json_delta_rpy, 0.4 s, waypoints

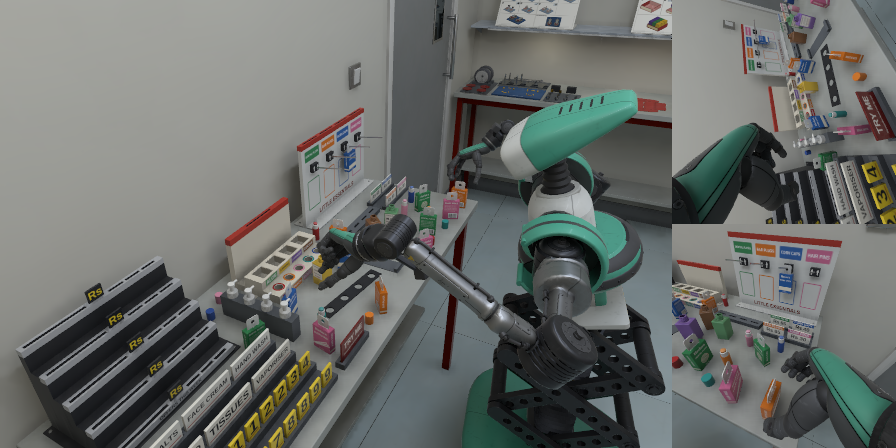R 356 -411 920, 5 51 -86, 99 -12 -1, 69, tips 16 4 125, 21 89 126, 4 88 125, -12 89 122, -27 83 110. L 536 452 1073, 64 27 -72, -37 93 1, 24, tips 15 -20 124, 15 -74 126, 6 -43 74, -10 -40 66, -22 -39 59. Base. Camera 222 1205 1675, 30 -81 -51, -94 -34 -3

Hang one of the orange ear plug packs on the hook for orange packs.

{"right": {"position": {"x": 7.6, "y": 16.0, "z": -34.9}, "rotation": {"roll": -0.4, "pitch": -0.8, "yaw": -0.2}, "grip": 0.44, "thumb": {"thumb_x": -0.7, "thumb_y": 14.8, "thumb_z": 0.0}, "index": {"index_x": 0.0, "index_y": -13.7, "index_z": 0.0}, "middle": {"middle_x": 0.0, "middle_y": -11.8, "middle_z": 0.0}, "ring": {"ring_x": 0.0, "ring_y": -14.3, "ring_z": 0.0}, "little": {"little_x": 0.4, "little_y": -6.4, "little_z": -0.9}}, "left": {"position": {"x": 0.1, "y": 0.0, "z": 0.0}, "thumb": {"thumb_x": 0.1, "thumb_y": 0.1, "thumb_z": 0.0}, "index": {"index_x": 0.4, "index_y": 0.2, "index_z": -0.8}, "middle": {"middle_x": 0.0, "middle_y": -0.6, "middle_z": -0.3}, "ring": {"ring_x": -0.1, "ring_y": -0.3, "ring_z": -0.6}, "little": {"little_x": 0.2, "little_y": 0.1, "little_z": 0.0}}, "base": {"forward": 0.1, "left": 0.0, "turn_left": 0.0}}
